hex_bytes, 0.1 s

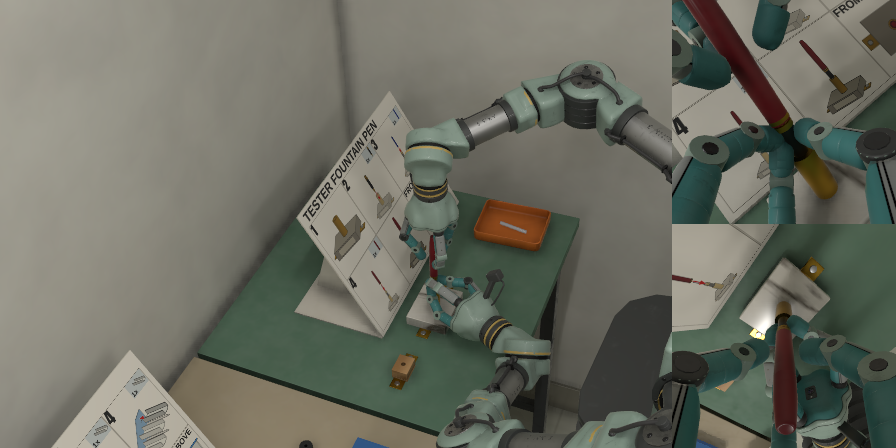R 69 1192 1245, 1 100 0, 96 -1 -28, 25, tips 0 -21 147, 18 10 146, -18 10 147. L 68 1264 1236, -61 0 79, 79 0 61, 4, tips 0 16 145, 5 -5 144, -4 -4 142. Base. Camera 2166, -6 66 75, 100 9 0

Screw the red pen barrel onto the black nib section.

8018028058007FF560D1E800800800800800800800800800800800800800800800D06800800800800800800800800800800800800
